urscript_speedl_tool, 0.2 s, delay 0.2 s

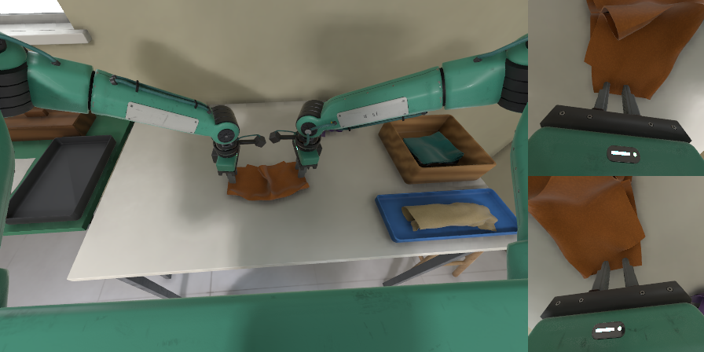R 117 559 445, -2 100 2, -15 -2 99, 24. L -99 560 424, 1 100 2, -7 2 -100, 24. Head -3 53. Camera 573, 0 80 60, 100 0 0

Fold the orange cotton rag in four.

speedl(in_tool([0.000, -0.008, 0.000, 0.00, 0.00, 0.00]), a=5) # right
rq_move(181) # right
speedl(in_tool([0.000, 0.006, 0.001, 0.00, 0.00, 0.00]), a=5) # left
rq_move(214) # left
set_head([0.00, 0.00])
